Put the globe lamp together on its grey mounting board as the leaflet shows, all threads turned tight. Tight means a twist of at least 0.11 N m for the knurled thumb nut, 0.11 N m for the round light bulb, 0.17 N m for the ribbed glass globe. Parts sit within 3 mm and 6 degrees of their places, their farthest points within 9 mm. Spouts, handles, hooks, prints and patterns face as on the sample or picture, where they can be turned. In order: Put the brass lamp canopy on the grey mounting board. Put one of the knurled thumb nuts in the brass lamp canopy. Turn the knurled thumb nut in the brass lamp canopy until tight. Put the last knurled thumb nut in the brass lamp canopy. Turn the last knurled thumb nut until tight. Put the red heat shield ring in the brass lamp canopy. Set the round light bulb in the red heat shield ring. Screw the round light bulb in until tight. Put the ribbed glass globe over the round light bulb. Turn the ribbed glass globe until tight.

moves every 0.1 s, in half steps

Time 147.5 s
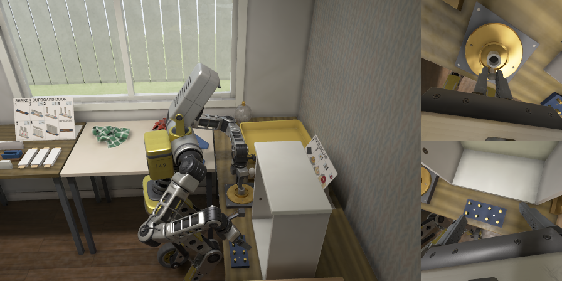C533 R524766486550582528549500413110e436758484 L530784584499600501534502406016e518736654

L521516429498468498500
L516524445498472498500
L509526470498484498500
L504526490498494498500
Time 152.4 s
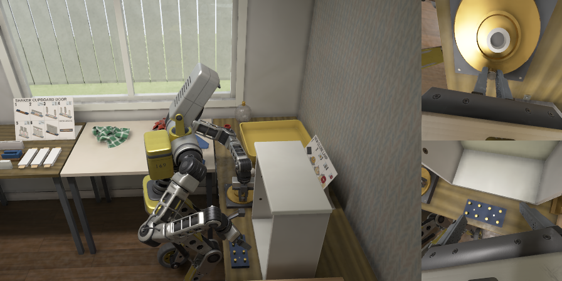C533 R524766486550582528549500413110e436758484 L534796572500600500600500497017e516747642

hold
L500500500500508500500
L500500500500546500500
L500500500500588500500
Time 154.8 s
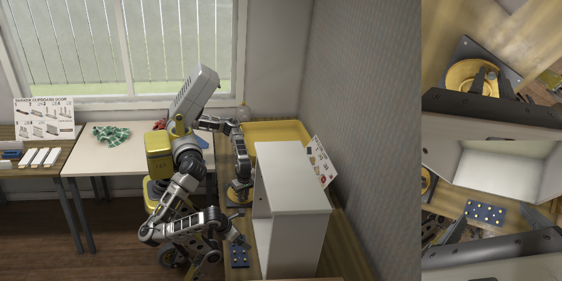C533 R524766486550582528549500413110e436758484 L534796572500600500410500456026e521731642

L502500500500454500500
L500498500500412500500e494522500
L500500500500392500500
L498500500500388500500
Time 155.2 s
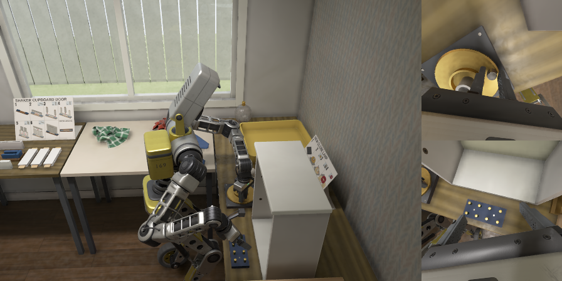C533 R524766486550582528549500413110e436757484 L534796572500600500445499416026e520735643

L500500500502388500500
L500500500502388500500
L498500500500388500500
L500500500500388498500
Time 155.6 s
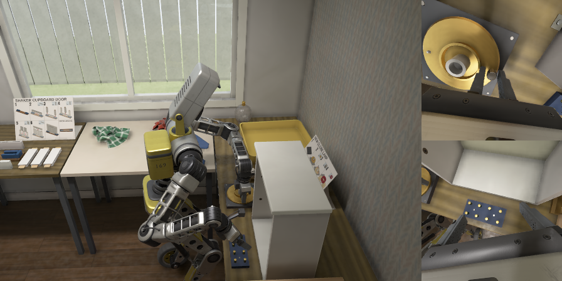C533 R524766486550582528549500413110e436758484 L534796572500600500525500403026e519739643

L500500500500388500500
L498502500500388500500
L500500500500388500500
L500500500500394500500
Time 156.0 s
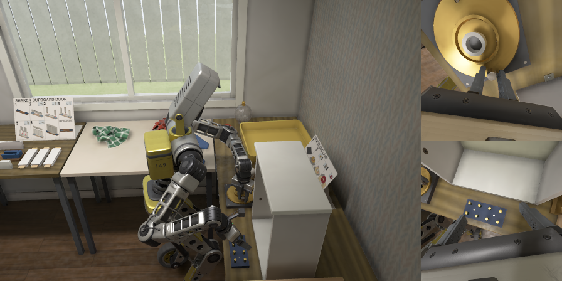C533 R524766486550582528549500413110e436758484 L534796572500600500588500453026e517744642

L500500500500422500500
L500500500500454500500
L500500500500478500500
hold
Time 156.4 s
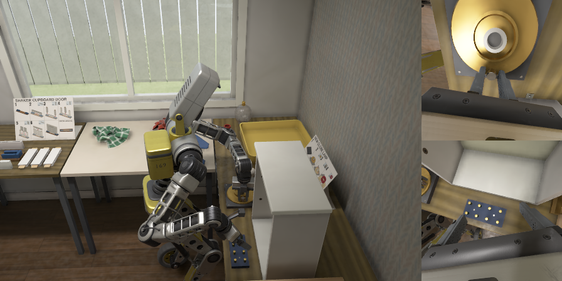C533 R524766486550582528549500413110e436758484 L534796572500600500600500492026e516747642

hold
L500500500500500500483
hold
hold
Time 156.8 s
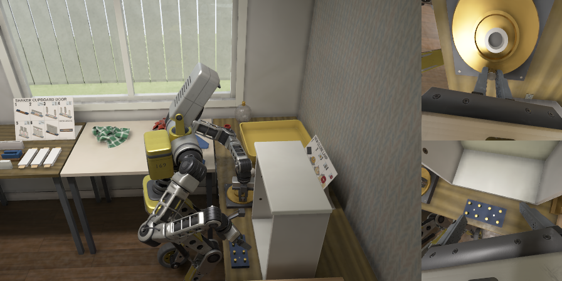C533 R524766486550582528549500413110e436758484 L534796572500600500600500492017e516747642

hold
L500500500500508500500
L500500500500546500500
L500500500500588500500
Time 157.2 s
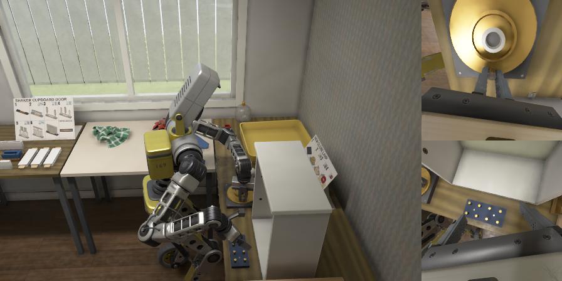C533 R524766486550582528549500413110e436758484 L534796572500600500598500479016e516746642

L500500500500608500500
L500500500500612500500
L500500500500612500500
L500500500500612500500
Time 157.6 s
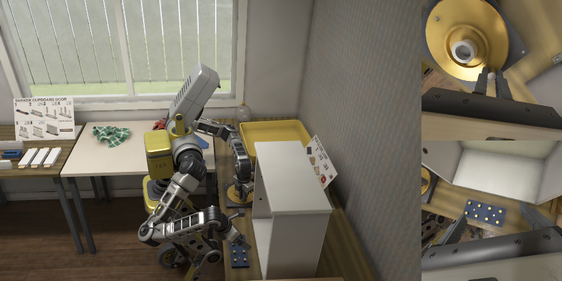C533 R524766486550582528549500413110e436758484 L534796572500600500552500414016e518740643

L500500500500612500500
L500500500500612500500
L500500500500612500500
L500500500500612500500
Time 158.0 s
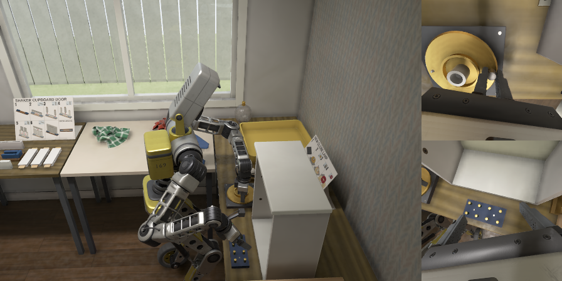C533 R524766486550582528549500413110e436758484 L534796572500600500472500404016e520735643

L500500500500610500500
L500500500500606500500
L500500500500580500500
L500500500500548500500
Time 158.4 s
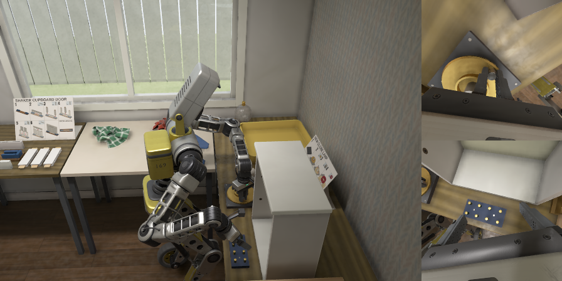C533 R524766486550582528549500413110e436758484 L534796572500600500415500447016e521732642

L500500500500522500500
L500500500500506500510
L500500500500500500509
hold
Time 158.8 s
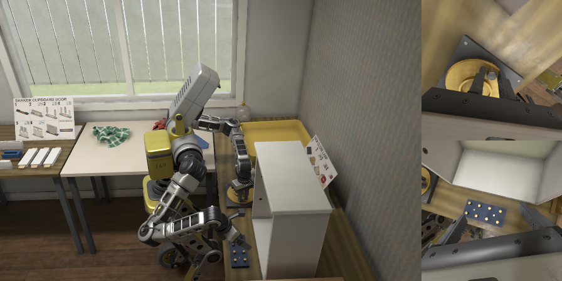C533 R524766486550582528549500413110e436758484 L534796572500600500410500456025e521731642

hold
L500500500500492500500
L500500500500454500500
L500500500500412500500
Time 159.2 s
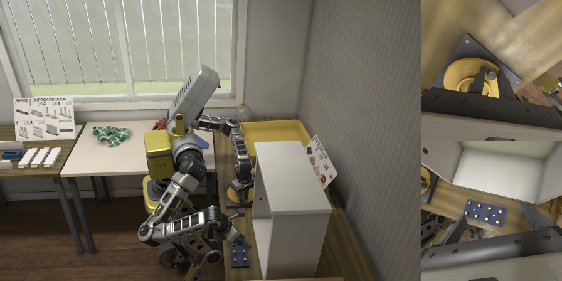C533 R524766486550582528549500413110e436758484 L534796572500600500417500444025e521732642

L500500500500392500500
L500500500500390500500
L500500500500388500500e492526500
L500502500500388500500
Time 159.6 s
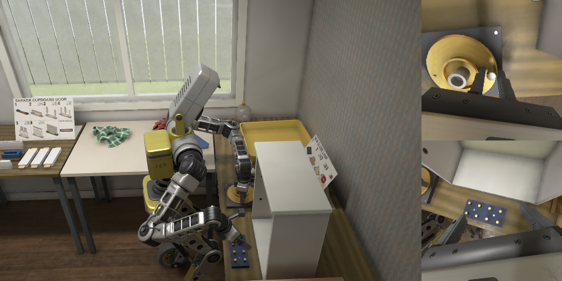C533 R524766486550582528549500413110e436757484 L534796572500600500484500401025e520736643

L500500500500388500500
L500500500502388500500
L500500500500388500500
L500500500500388500500
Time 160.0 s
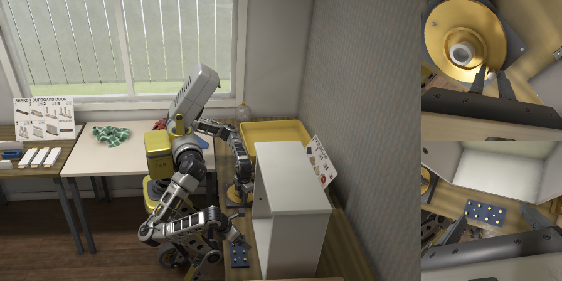C533 R524766486550582528549500413110e436757484 L534796572500600500562500421025e518741642

L500500500500388500500
L500500500502394500500
L500500500502422500500
L500500498500454500500
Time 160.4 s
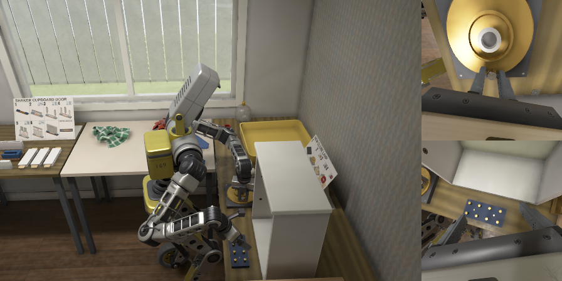C533 R524766486550582528549500413110e436757484 L534796572500600500598500482025e516746642

L500500500500478500500
hold
hold
L500500500500502500484
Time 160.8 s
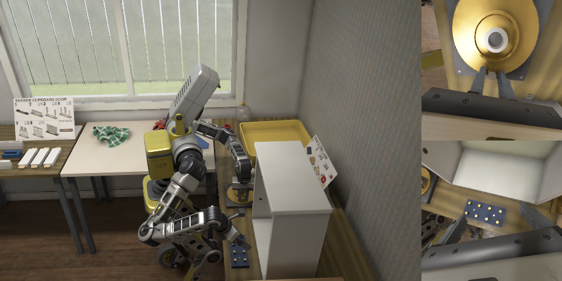C533 R524766486550582528549500413110e436757484 L534796572500600500600500492025e516746641

hold
hold
hold
L500500500500506500500
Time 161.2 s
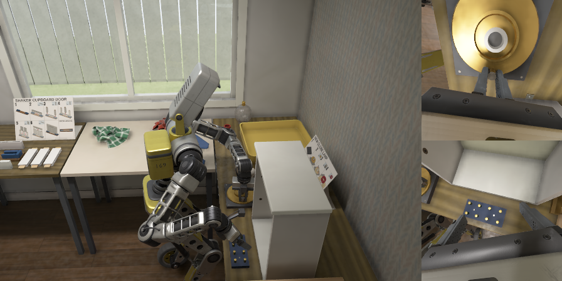C533 R524766486550582528549500413110e436757484 L534796572500600500600500491017e516746641

L500500500500544500500
L500500500500588500500
L500500500500608500500
L500500500500610500500
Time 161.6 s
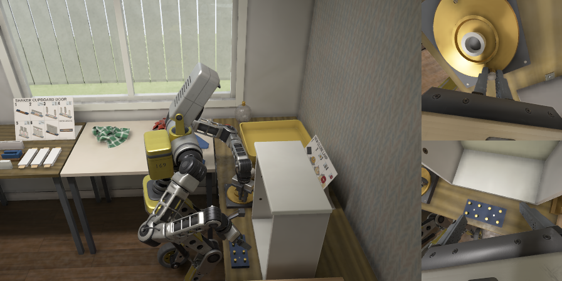C533 R524766486550582528549500413110e436757484 L534796572500600500575500434017e517742642

L500500500500612500500
L500502500500612500500
L500502500500612500500
L500502500500612500500
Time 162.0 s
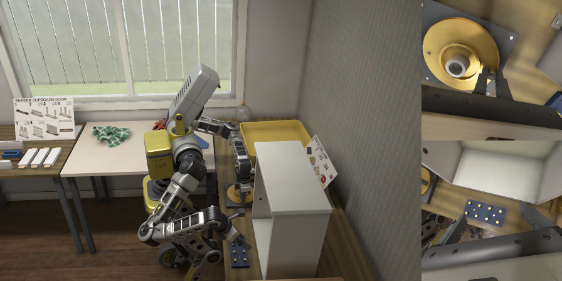C533 R524766486550582528549500413110e436757484 L534796572500600500503500400017e519737642

L500502500500612500500
L500502500500612502500
L500502500500612502500
L500502500500606500500
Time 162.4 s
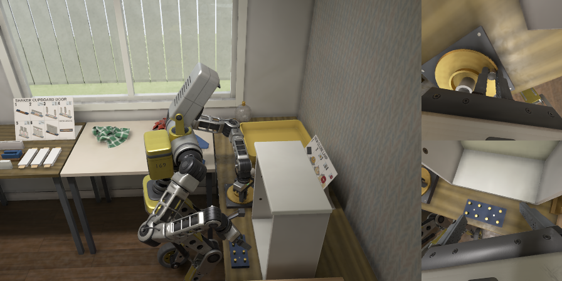C533 R524766486550582528549500413110e436757484 L534796572500600500429500430017e521733643

L500502500500578500500
L500502500500548502500
L500502500500522500500
hold
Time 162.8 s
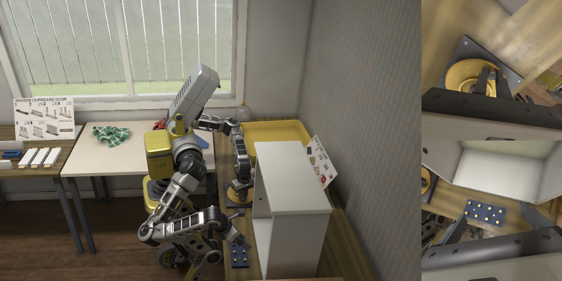C533 R524766486550582528549500413110e436757484 L534796572500600500410500456017e521731643

hold
L500502500500500502510
L500502500500500500509
hold
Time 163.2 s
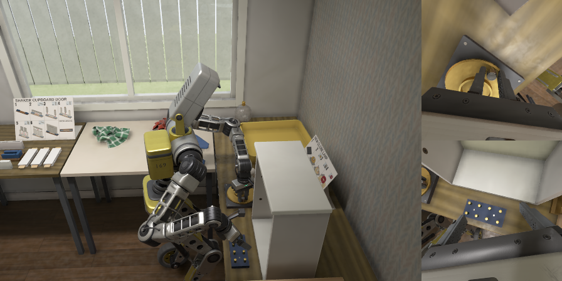C533 R524766486550582528549500413110e436757484 L534796572500600500410500456026e521731642

L500498500500498500500
L502498500500492500500
L502500500500454500500
L500500500500412500500
